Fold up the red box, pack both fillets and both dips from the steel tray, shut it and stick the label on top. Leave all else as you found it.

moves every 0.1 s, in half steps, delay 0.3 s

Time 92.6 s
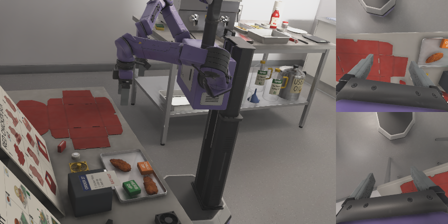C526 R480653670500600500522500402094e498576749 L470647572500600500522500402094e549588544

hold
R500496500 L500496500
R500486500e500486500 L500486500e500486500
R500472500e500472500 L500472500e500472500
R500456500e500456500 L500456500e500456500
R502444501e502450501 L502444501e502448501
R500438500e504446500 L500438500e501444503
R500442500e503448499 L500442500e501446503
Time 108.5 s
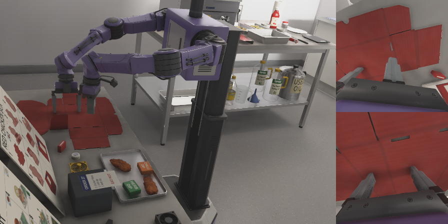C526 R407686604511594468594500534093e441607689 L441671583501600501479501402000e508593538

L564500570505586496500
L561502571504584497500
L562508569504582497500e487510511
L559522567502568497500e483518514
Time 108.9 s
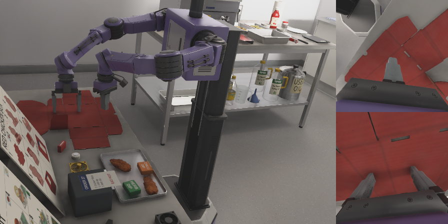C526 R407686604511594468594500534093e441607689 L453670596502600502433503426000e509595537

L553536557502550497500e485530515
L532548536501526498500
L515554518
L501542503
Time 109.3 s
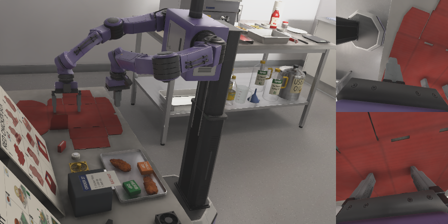C526 R407686604511594468594500534093e441607689 L463672607504600502409505459000e507596538

hold
hold
hold
L496526495
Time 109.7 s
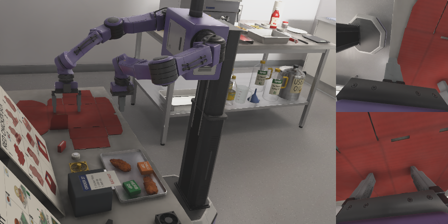C526 R407686604511594468594500534093e442607689 L466680611505600501406505466000e505601541

L496546495e501528503
L496552495
L493538496
L490518494
L486510492
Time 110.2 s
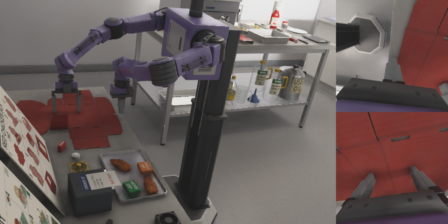C526 R407686604511594468594500534093e441607689 L466685611505600501406505465000e505605541

L483506493
L482506492500500500500
L483504493
hold
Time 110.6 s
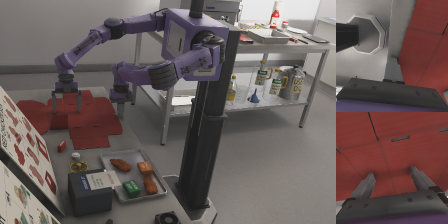C526 R407686604511594468594500534093e441608689 L466687610505600502406505466000e505606542

L490498494
L490492494
L488476493
L483462493e504484493
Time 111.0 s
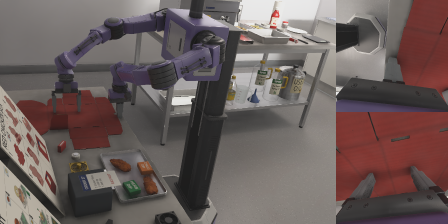C526 R407686604511594468594500534093e441608689 L465687610506600502406506466000e504606542

L475452491
L469452490
L469460490
L475476491
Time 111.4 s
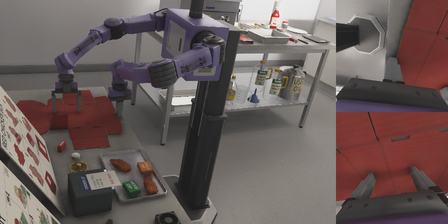C526 R407686604511594468594500534093e441607689 L464683610506600502406506466000e505603541

L508502493
L539528492
L547554478e534526476
L535566467e536534477
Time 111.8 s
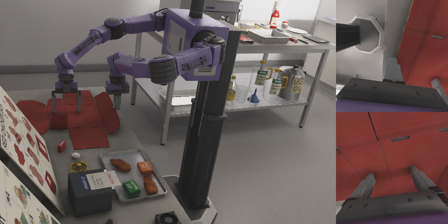C526 R407686604511594468594500534093e441607689 L462677609506600502406506466000e505600541

L511554465e527530485
L497530473
L486510483
L484502489
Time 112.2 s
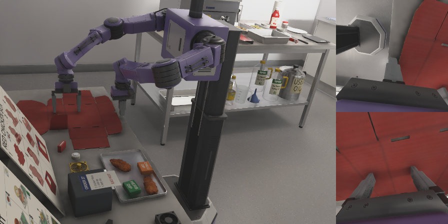C526 R407686604511594468594500534093e441607689 L469685605505600502406505466000e510605537

L483490490498500503500
L485474494498500508500
L483458493496500511500
L477452492495500513500
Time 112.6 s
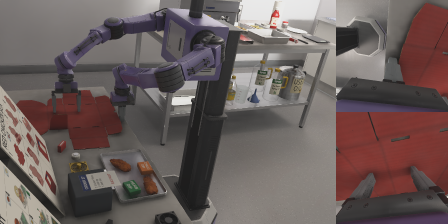C526 R407686604511594468594500534093e441607689 L467687602505600502406505466000e511605537

L466452488494500519500e507478492
L456454485492500523500e507480492
L445462479493500526500e504486497
L438470477492500523500e501490498
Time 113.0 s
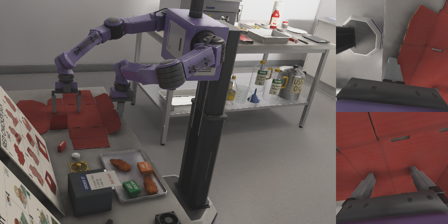C526 R407686604511594468594500534093e441607689 L466681602499600499406499466000e511601536

L432482474
L430492474
L428504473501500498500
L431512473503500495500
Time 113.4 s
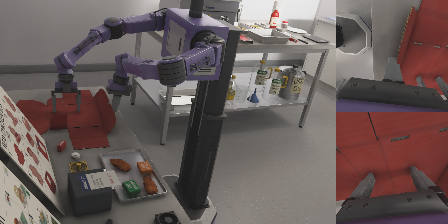C526 R407686604511594468594500534093e442607689 L457673599484599494407483467000e512598535

L434524475504500489500e475516520
L442532477505500487500e473522524
L452538480505498487500e476526523
L463538484504498489500
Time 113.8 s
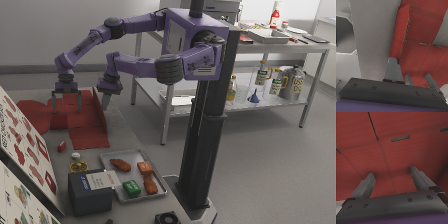C526 R407686604511594468594500534093e441607689 L446673595485599495407484467000e508599538

L473536487503498490500
L477536487503500490500
L479538488502500492500
L481540489501500494500
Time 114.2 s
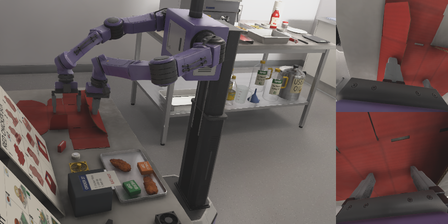C526 R407686604511594468594500534093e442608689 L439678592493600498406493466000e504602542

L483540490500500496500
L483540490500500496500
L485540489
hold
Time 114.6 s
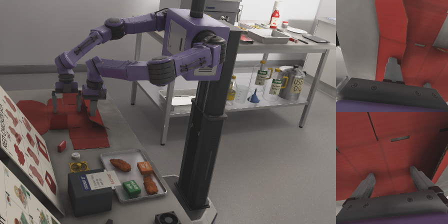C526 R407686604511594468594501534092e442608688 L437680592498600500406498466000e502603543

hold
L492524493
L507488499
L524460506501500498500e515478481
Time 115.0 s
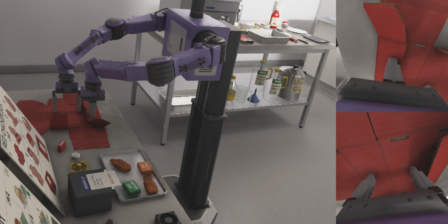C526 R407686604511594468594500534092e442608688 L437681591500600500406500466000e501604545

L545446514e525472472
L561444518
L573438509499500502500
L582434493498500503540
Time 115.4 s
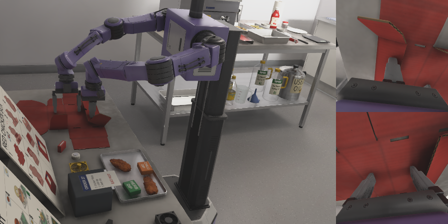C526 R407686604512594468594500534092e441607689 L439678592500600500406500466000e503601542

L595450469497500505540e585468442
L608476450497500505540e606488438
L615496438499500506516
L613506437499500506500
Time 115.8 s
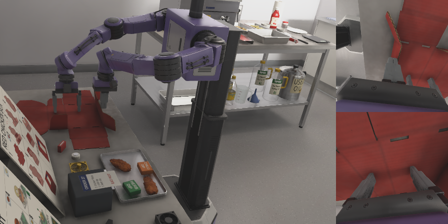C526 R407686604512594468594500534092e441607689 L452666593497600499406497466030e513594534

L595526445498500503500
L573550456497500501500
L542566471498500499500
L518564480
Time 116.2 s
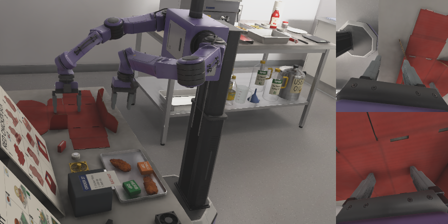C526 R407686604512594468594500534092e441607689 L472665583492600498406492466056e536594524

L501544489
hold
hold
hold
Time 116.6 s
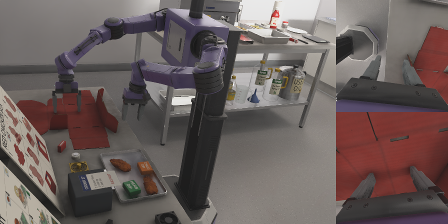C526 R407686604511594468594500534092e441607689 L480674579492600497406491466056e542597523

L453502481e479508504
L413504467
L391504462
L399502476
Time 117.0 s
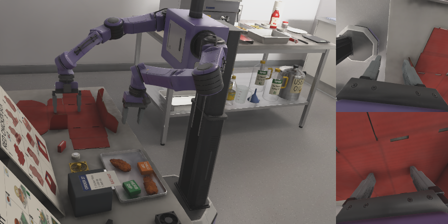C526 R407686604511594468594500534092e441607689 L479676578492600497406491466056e541598524

L412502497
L420502520502502501494
L423502544e421508534
L424502565500500500487e419510539
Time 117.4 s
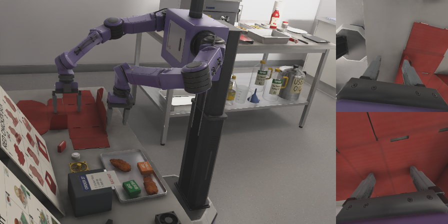C526 R407686604511594468594500534092e441607689 L462676573493600497406492466056e530598526

L436502581499500502500
L450502585
L477504565
L497508537502500501462
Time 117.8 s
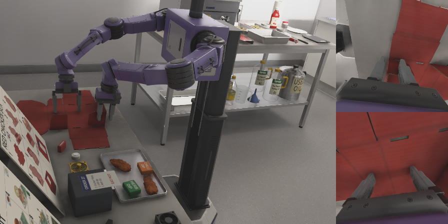C526 R407686604511594468594500534092e441607689 L449676583493600497406492466038e515599533

L508508511
L503506502
hold
hold
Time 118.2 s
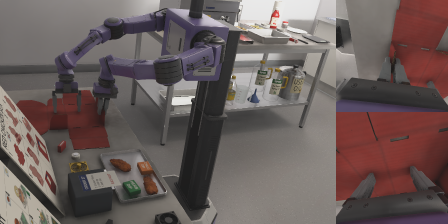C526 R407686604511594468594500534092e441607689 L448676592491600497406491466012e509599537

hold
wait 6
L498506499500502496540
L498506499500502496540
L497504498501502498524
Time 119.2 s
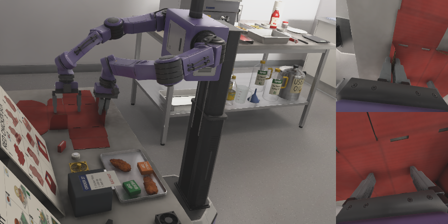C526 R407686604511594468594500534092e441607689 L448676592491600497407490466012e509599537

hold
hold
L496504495
L496504491
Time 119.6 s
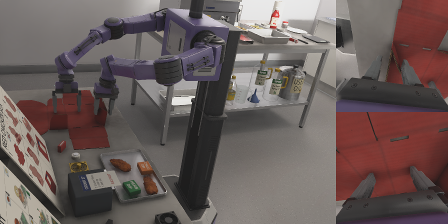C526 R407686604512594468594500534092e441607689 L448677593492600497406491467056e509599537

L502500467e522504485
R499522497 L508494440e541496472
R498506503 L513478416500496500500e561488461
R496482511 L511462410502490501538e565478461
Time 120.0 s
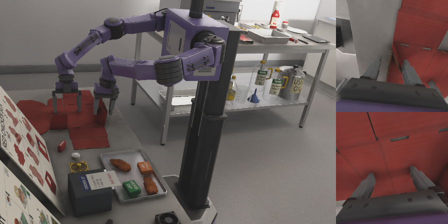C526 R407686604512594468594500534092e441607689 L448677592491600497406491467056e510599536

R492450523 L501454432505466503500e551476471
R494418536500500500462 L490452465508444507500e526480487
R512406552502500501500 L479456493509426509500e504482497
R534412567507500504500 L471460502509422509500e495482502
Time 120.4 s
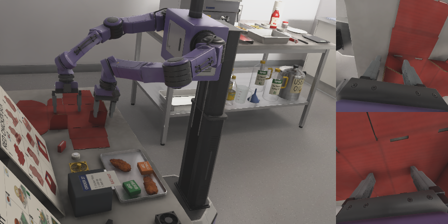C526 R407684605512594469594500534094e440605692 L450672578491600498407491463073e521596530

R557436578510500506500e490434595 L467470507510422510500e485484506
R572456584516500509500e498438590 L461476508510422510500e480486512
R585470586517502510500e504446583 L457488511509422512500
R588474588519502511500 L455498514509422512500
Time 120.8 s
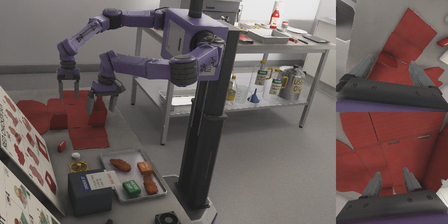C526 R409669614510595470594501534056e437593707 L447665576486599498432490427094e521593530

R590478589517502510500 L458510518511422513500
R590484589518500508500 L458516518512422511500
R590494589518500508500e517462555 L461524517512422511500e466506524
R590504589520500509500e517468544 L461530513510424510500e464512523
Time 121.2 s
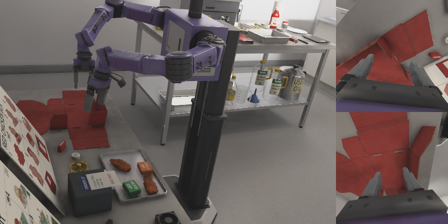C526 R424663629502598479594505533056e438583721 L439663578481598496475491404094e516591533

R588514588519502511500e515478538 L463550509507442508500e466524524
R584524584519502511500e511482529 L462568506505462507500e467532527
R568542568 L468580500e470536525
R548560550510500503500 L475578495501494503500e480538519
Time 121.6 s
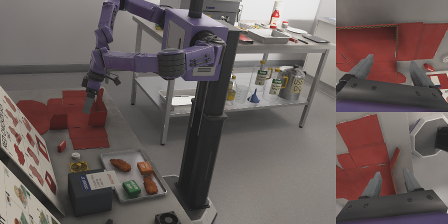C526 R439662645496599489594507533056e441577730 L432667581477597493523498403094e509593537

R527568526 L482566495e488532514
R512560511 L489550496e491530511
R505538503 L493536496
R502518501 L495528497
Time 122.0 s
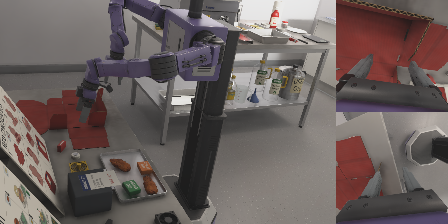C526 R450670656492600496594509533056e441579732 L426680581476597491534500406094e504599541

L497524498
L498524499
L497526498
hold
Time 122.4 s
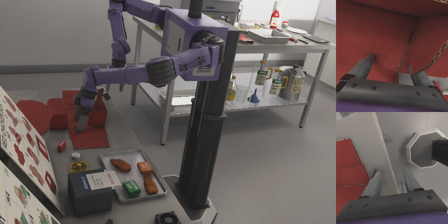C526 R451676657492600497594509533056e440581730 L425686580476597491534500406094e503602542

hold
hold
hold
hold
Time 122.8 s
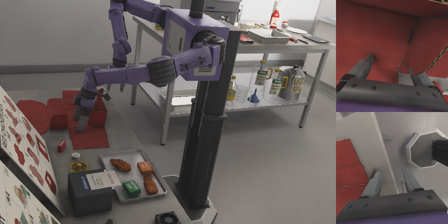C526 R452676657492600497594509533056e440581730 L425686580475596491534500406094e503602543

R492502498
R490504497
hold
R492502498
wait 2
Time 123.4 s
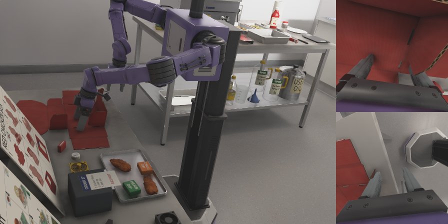C526 R452676657492600497594509533056e440581730 L425686580475597491534500406094e503602543

hold
R454504484
R415504471
R396504460e492510477
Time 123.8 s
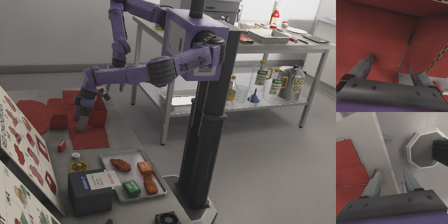C526 R451676657492600497594509533056e440581730 L425686580475597491534500406094e503602543

R407502457e491512475
R431502448
R450502433500500500494
R470502414
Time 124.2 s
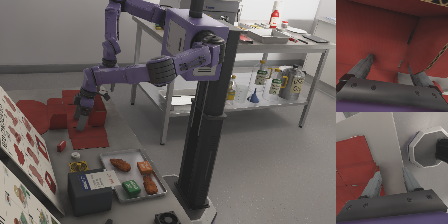C526 R437676651492600497594508533056e439583727 L425686580476597491534500406094e503602543

R485502400500500500488e491512413
R501502395
R516502401
R523504435
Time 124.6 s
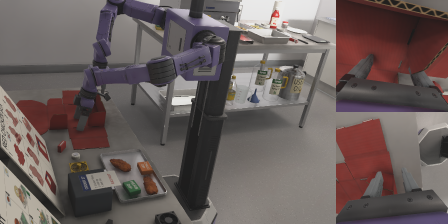C526 R431676638492600498594508533038e437584714 L425686580476597491534500406094e503602543

R522508469497500501462
R512508495
hold
R500506500501498498500
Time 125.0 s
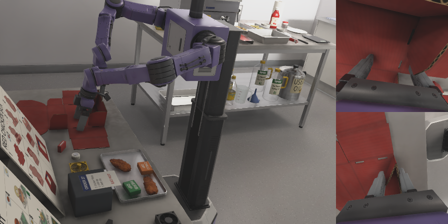C526 R435677625492600498594509533012e438585702 L425686580476597491534500406094e503602543

R498506499
hold
hold
hold
hold
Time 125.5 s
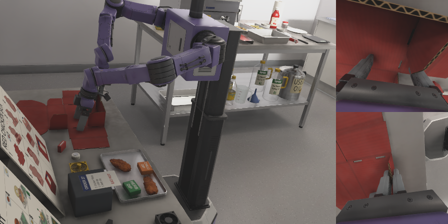C526 R436677626491600496594510533012e438584702 L425686580476597491534500406094e503602543

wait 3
R498506499502498497540
R498506499502498497540
R497506498501498498537
hold
R494502503
R481498526e497502530
R466494552
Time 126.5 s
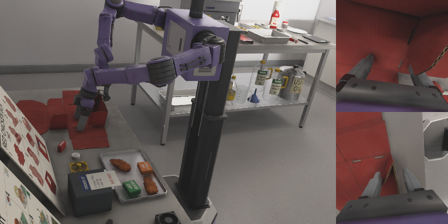C526 R436677625492600497594509534056e438585702 L425686580475597491534500406094e503602543

R450488577
R443484590501504498460e503490589
R436484574501526498460
R431490553502550497461
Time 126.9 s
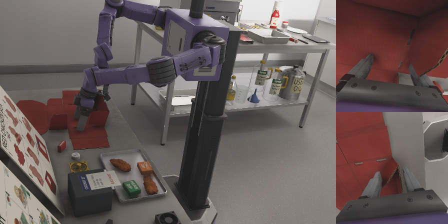C526 R433676631491600496594509534056e437584710 L425686580475597491534500406094e503602543

R430492527500568496500
R429496516498574495500e501494498
R427496507498576495500e499500490
R428500506498578495500e498502483
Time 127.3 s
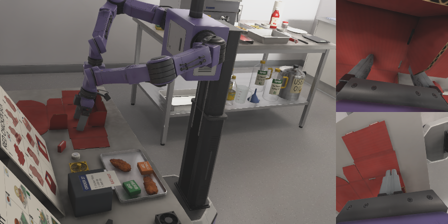C526 R424673643492600497597509521000e438582719 L425686580475597491534500406094e503602543

R427502500498578495500e497502473
R427504496498578495500e497504469
R428506490498576495500e496508461
R429508488499576497500e497512457
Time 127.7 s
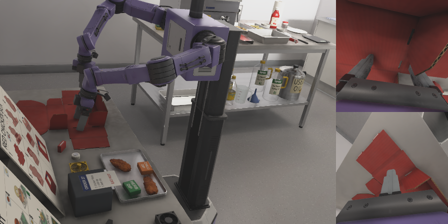C526 R412672646494600499597505475000e438582718 L425686580475597491534500406094e503602543

R430512486499576497500
R430512486499576497500
R429516483497568496500
R434524484497554496500
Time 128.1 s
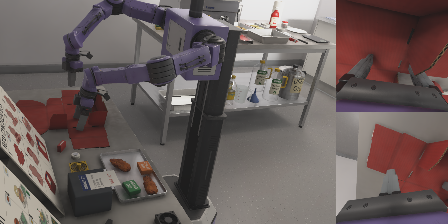C526 R399672645498600501570502429000e437584709 L425686580476597491534500406094e503602543

R443534487498532499500
R457540490500514500500
R474532493
hold
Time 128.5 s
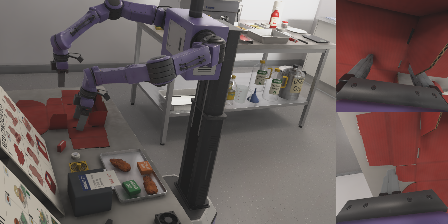C526 R388675642500600500537500407000e438589699 L425686580476597491534500406094e503602543

hold
hold
R496504500500500500500
hold
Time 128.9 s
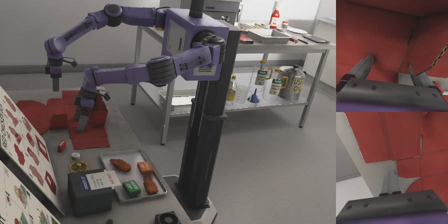C526 R384679641500600500533500406000e438593696 L425686580476597491534500406094e503602543

hold
R493534496
R490558494
R492564493501498498500
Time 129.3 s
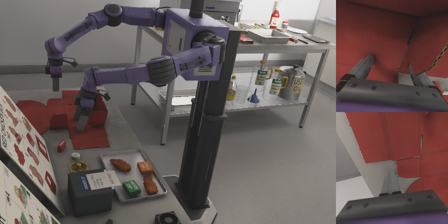C526 R384679641500600500534500406000e438593696 L425686580475597491534500406094e503602543

R493544492
R499524490
R501512487
R502510485
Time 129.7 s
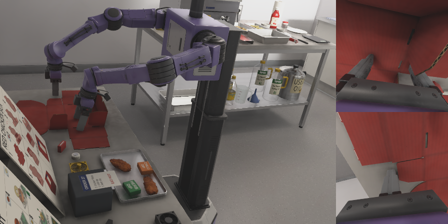C526 R383687641500600500534500406000e439599692 L425686580476597491534500406094e503602543

R503510483
R501508487e500510500
Re501506503
R499502490
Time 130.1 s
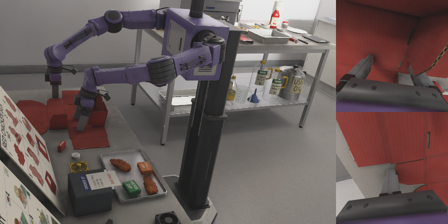C526 R384687640500600501534501406000e440600691 L425686580475596491534500406094e503602543

R499496490
R500486488
R502476485
R504470477
